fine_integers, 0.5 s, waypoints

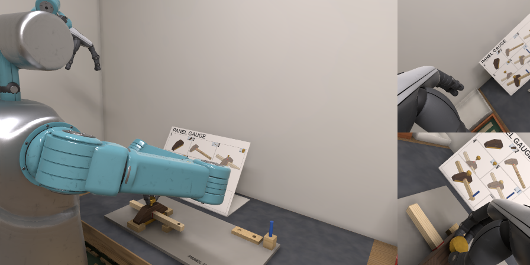R 448 -15 98, 0 1 -100, 97 26 0, 21, tips 14 28 124, 23 65 125, 6 65 125. L 407 303 534, 0 0 -100, -100 0 0, 96, tips 15 12 123, 21 -106 124, 4 -106 125. Base. Camera -184 -694 553, 77 59 -23, 61 -79 4
44785,-1505,9782,-19044,-24892,-49,2148,1414,2835,12423,2335,6461,12519,572,6506,12466,40655,30256,53412,22204,-22223,15,9600,1519,1200,12309,2118,-10566,12424,410,-10620,12530,0,0,0

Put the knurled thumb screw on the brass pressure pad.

44767,-1532,9593,-28818,-12496,91,690,1622,4403,11967,2221,5700,12316,672,5903,12365,40681,30257,53415,22217,-22208,-2,9600,1519,1200,12309,2118,-10566,12424,410,-10620,12530,-38,-64,-2
